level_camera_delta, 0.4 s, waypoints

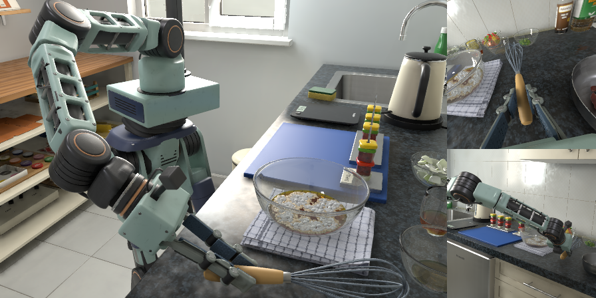R 26 399 450, 80 58 -12, -15 0 -99, 24. Base. Camera 442, 0 41 91, 100 0 0

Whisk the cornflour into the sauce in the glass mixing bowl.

R500412515503499522497
